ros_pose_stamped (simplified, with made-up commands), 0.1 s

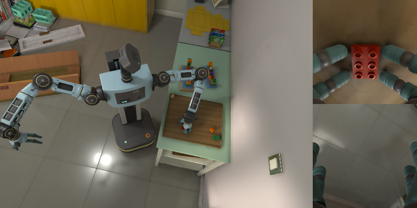R 215 -671 228, 0 0 -100, 0 100 0, 112, tips 19 -66 131, 19 66 131, -19 66 131, -19 -66 131. L 332 359 0, 0 0 -100, 100 5 0, 37, tips 19 27 111, 19 -27 111, -19 -27 111, -19 27 111. Base. Camera 747 -87 1358, -44 19 -88, 31 95 5
right_pose: {position: {x: 0.2151, y: -0.6713, z: 0.2281}, orientation: {x: 0.000, y: -1.000, z: -0.001, w: 0.001}}
right_gripper: {position: 0.1117}
right_thumb: {thumb_x: 0.0186, thumb_y: -0.0659, thumb_z: 0.1312}
right_index: {index_x: 0.0186, index_y: 0.0657, index_z: 0.1312}
right_middle: {middle_x: -0.0186, middle_y: 0.0657, middle_z: 0.1312}
right_ring: {ring_x: -0.0186, ring_y: -0.0657, ring_z: 0.1312}
left_pose: {position: {x: 0.3323, y: 0.3588, z: -0.0001}, orientation: {x: -0.690, y: -0.724, z: -0.001, w: 0.000}}
left_gripper: {position: 0.0371}
left_thumb: {thumb_x: 0.0187, thumb_y: 0.0266, thumb_z: 0.1110}
left_index: {index_x: 0.0186, index_y: -0.0267, index_z: 0.1110}
left_middle: {middle_x: -0.0186, middle_y: -0.0266, middle_z: 0.1109}
left_ring: {ring_x: -0.0186, ring_y: 0.0266, ring_z: 0.1110}
base: {forward: 0.0000, left: 0.0000, turn_left: 0.000}

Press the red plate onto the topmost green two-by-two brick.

right_pose: {position: {x: 0.2154, y: -0.6708, z: 0.2283}, orientation: {x: 0.000, y: -1.000, z: -0.001, w: 0.001}}
left_pose: {position: {x: 0.3320, y: 0.3586, z: -0.0021}, orientation: {x: -0.690, y: -0.724, z: 0.000, w: 0.001}}
left_gripper: {position: 0.0181}
left_thumb: {thumb_x: 0.0187, thumb_y: 0.0166, thumb_z: 0.1091}
left_index: {index_x: 0.0186, index_y: -0.0165, index_z: 0.1089}
left_middle: {middle_x: -0.0186, middle_y: -0.0164, middle_z: 0.1088}
left_ring: {ring_x: -0.0186, ring_y: 0.0164, ring_z: 0.1089}
base: {forward: -0.0001, left: 0.0000, turn_left: 0.000}
